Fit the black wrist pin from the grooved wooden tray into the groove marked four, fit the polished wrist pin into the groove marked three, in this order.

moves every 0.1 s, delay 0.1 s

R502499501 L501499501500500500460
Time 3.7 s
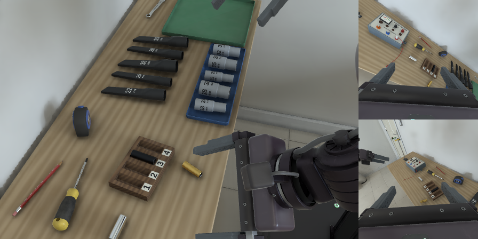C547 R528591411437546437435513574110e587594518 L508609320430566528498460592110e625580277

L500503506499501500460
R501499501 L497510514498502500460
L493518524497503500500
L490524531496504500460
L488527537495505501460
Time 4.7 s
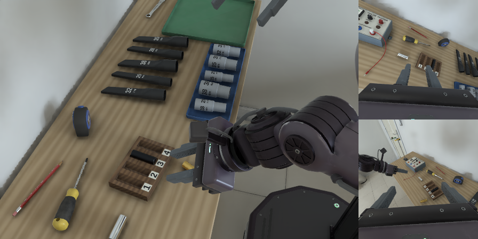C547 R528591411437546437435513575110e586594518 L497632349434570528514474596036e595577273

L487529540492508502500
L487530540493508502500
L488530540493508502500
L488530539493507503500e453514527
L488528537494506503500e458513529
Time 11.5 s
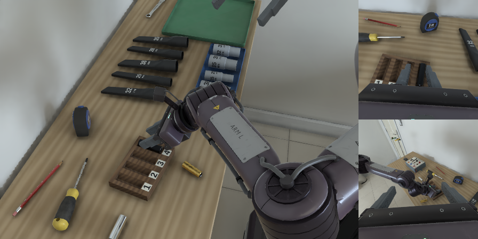C547 R528591411437546437435513574110e586594518 L480669397433572518527500596036e538597308

L495497478500482500500
L495499479499482500500
L496500480499481500500
L496500480500481500500e494511518
L496500481500482500500
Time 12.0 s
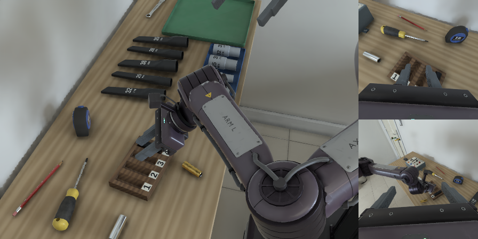C547 R528591411437546437435513575110e586594518 L476667385431572494491500600036e537603313

L497500484500483500500e492506522
L500501490500487500500e484481523
L499499491499490500500e479461520
L498497489499491500500e484464516
L499499490500492500500e490474514
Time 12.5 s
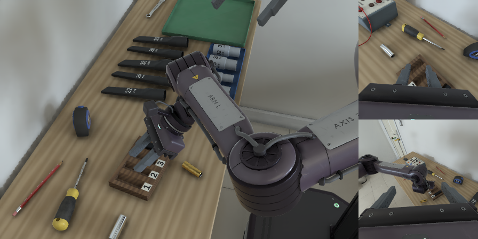C547 R528591411437546437435513575110e586594518 L474668377435572476465500594036e530597323

L499500491500492500500e492478516
L499500487500488500500e491473522
L498499483500484500500e492471527
L496499482500482500500e494476528
L497499481500481500500e495483527
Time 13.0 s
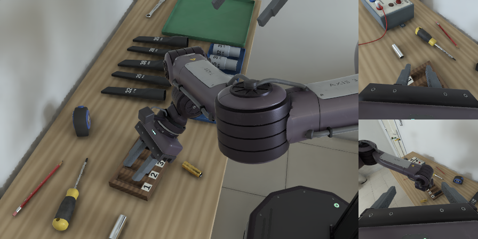C547 R528591411437546437435513575110e586594518 L473668370442572462445499584036e525581333

L497499480500482500500e497488523
L497499480500482500500e499491520
L497500479500482499500e499495519
L496501478500482499500e499500518
L496504477500482500500e500504515
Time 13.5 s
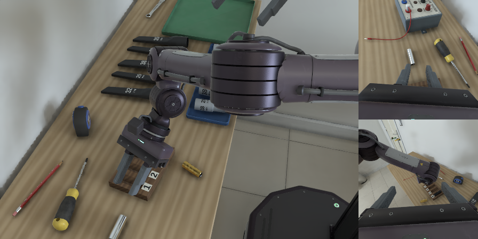C547 R528591411437546437435513575110e586593518 L471668360456572446422499562036e524574344

L496505477500483500500e500508512
L497506480500486500500e499512511
L498507483500489500500e500512509
L499504490500494501500e500509506
hold
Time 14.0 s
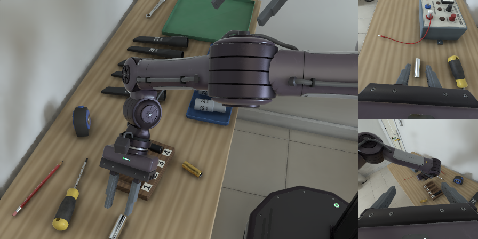C547 R528591411437546437435513575110e586593518 L468672347477572435406500533036e524577350

L502499500500500500500
hold
L501500499
L499508494
L498516490
L498519491
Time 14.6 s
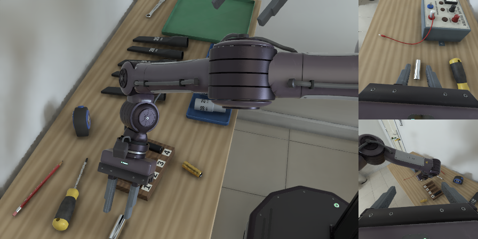C547 R528591411437546437435513574110e586594518 L468674345478572434405500532036e524579350

L499517494500501500500
L500513497
L501508499
hold
hold
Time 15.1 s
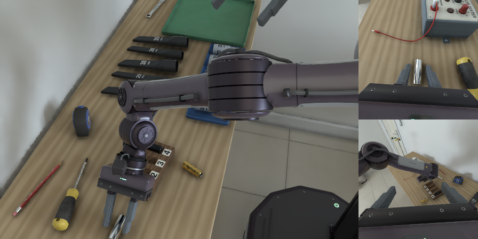C547 R528591411437546437435513575110e586594518 L467682343477572434405500532036e524585350

L501499499500500500464
hold
hold
hold
hold
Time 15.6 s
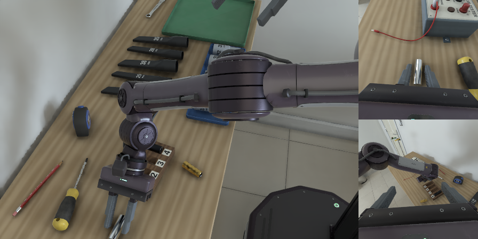C547 R528591411437546437435513574110e586594518 L467683342478572434405500532024e524585350

hold
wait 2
L501488500500502500500
L501477501500505500500
L502473504500510500500
L504474508500515500500
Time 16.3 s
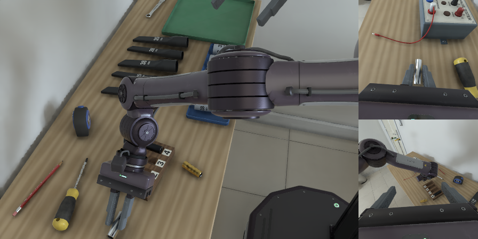C547 R528591411437546437435513574110e586594518 L466678343475572435407500536019e524581348

L504478513500518500500
L504483517500518500500
L504489519500518500500e502484496
L505494520500518500500
L506497520500518500500
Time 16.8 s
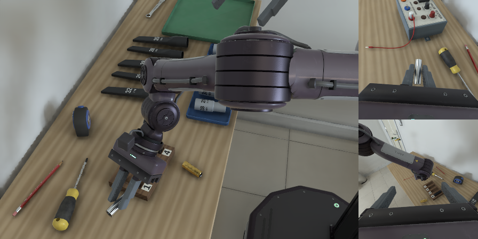C547 R528591411437546437435513574110e586594518 L468668351455572447423500564019e525568339

L505498520500518500500e501501488
L505499519500519500500e501505484
L505500519500518500500e503507480
L505499519500518500500e503511478
L505499519500518500500e504513476
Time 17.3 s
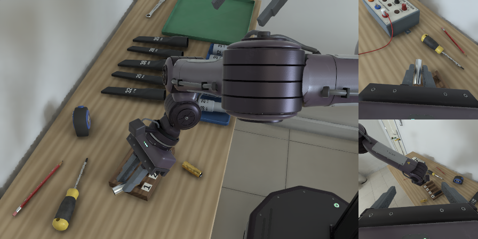C547 R528591411437546437435513574110e586594518 L470667362440572466451500587019e527567332

L505499519500519501500e505513475
L506500519500519501500e507509477
L506499520501518500500e506506480
L506499520501518500500e508506479
L505499521500519500500e507504483
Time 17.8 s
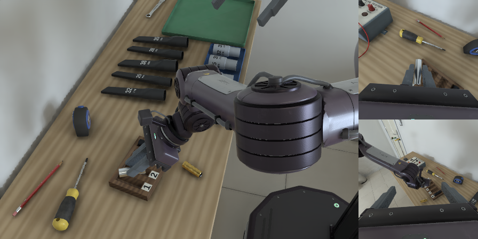C547 R528591411437546437435513574110e586594518 L472667372432572486481501598019e530572319

L506499522500519500500e507503486
L507500523501519500500e505504487
L507502523500519500500e505507489
L507506523500518500500e503510493
L507510522501517500500e500509497
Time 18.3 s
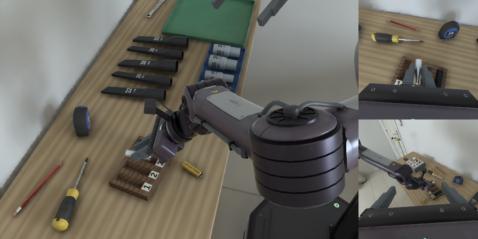C547 R528591411437546437435513574110e586594518 L475668385432572513520501598019e534575310

L505513515500513500500e500511499
L503513507500508500500e501514497
L502508502501504500500
hold
hold
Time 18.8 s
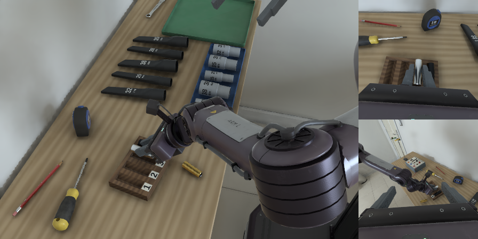C547 R528591411437546437435513575110e586594518 L477674392436572527539500592019e535581308

hold
L501504500499500500500
L500509500
L501510500
L501507500
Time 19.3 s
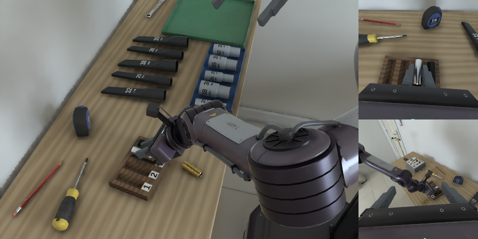C547 R528591411437546437435513574110e586594518 L477675392436572527539500592019e535582309

L501505500
L501504500500500500514
hold
hold
hold
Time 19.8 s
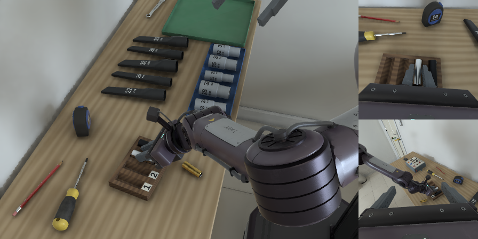C547 R528591411437546437435513575110e586594518 L477679392436572527539501592019e534583310

hold
hold
hold
hold
L505485499
L510472497
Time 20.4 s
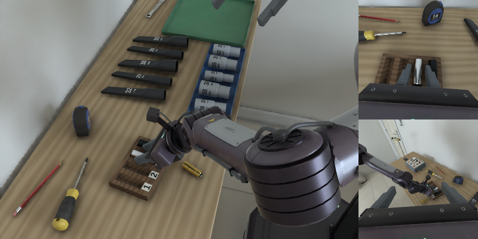C547 R528591411437546437435513575110e586594518 L477679392436572527539501592033e534583310

L516465493
L522463490500500500540
L524466490500500500540
L524473490500500500540e514488484
L520478491500500500540
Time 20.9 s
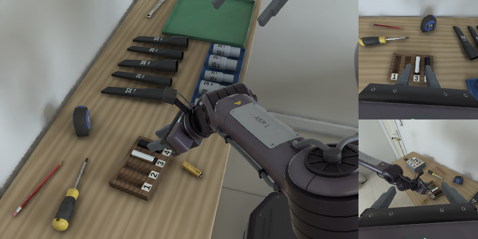C547 R528591411437546437435513574110e586594518 L486661388436572527540500592033e542577299

L516483493500500500540
L510491496499500500540
L504497499499500500537
L501499501500500500500
hold
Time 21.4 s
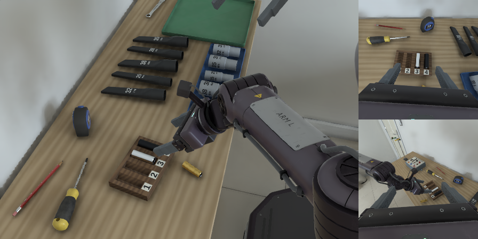C547 R528591411437546437435513575110e586594518 L493654385436572527540501592091e546574294

hold
L501500500
hold
hold
hold
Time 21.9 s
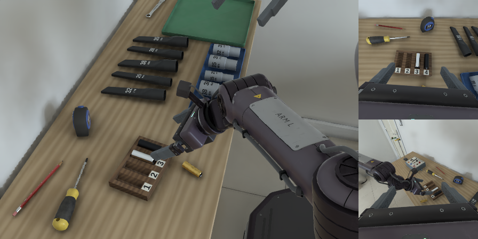C547 R528591411437546437435513575110e586594518 L493654385436572527540500592110e546574294

hold
hold
hold
hold
hold
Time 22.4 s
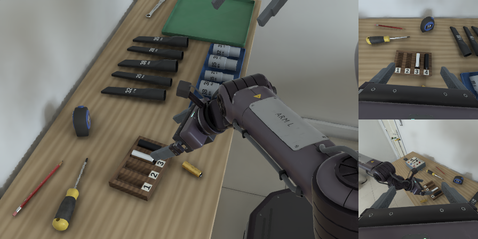C547 R528591411437546437435513575110e586594518 L493654385436572527540500592110e546574294

done
